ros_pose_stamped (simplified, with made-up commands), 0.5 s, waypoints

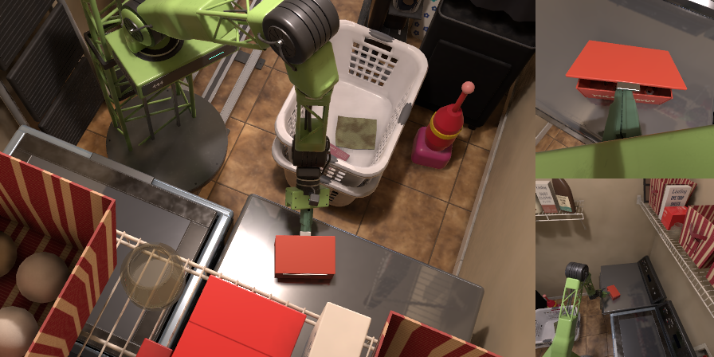R 815 43 44, 66 -42 -62, -31 -91 29, 0. Base. Camera 1232 -455 1801, -32 26 -91, 54 84 5
pose: {position: {x: 0.8152, y: 0.0426, z: 0.0444}, orientation: {x: 0.895, y: -0.087, z: 0.390, w: 0.200}}
gripper: {position: 0.0000}
base: {forward: 0.0000, left: 0.0000, turn_left: 0.000}

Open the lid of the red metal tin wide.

pose: {position: {x: 0.8505, y: 0.0199, z: 0.0949}, orientation: {x: 0.916, y: -0.168, z: 0.311, w: 0.190}}
gripper: {position: 0.0001}
base: {forward: -0.0001, left: 0.0002, turn_left: 0.000}
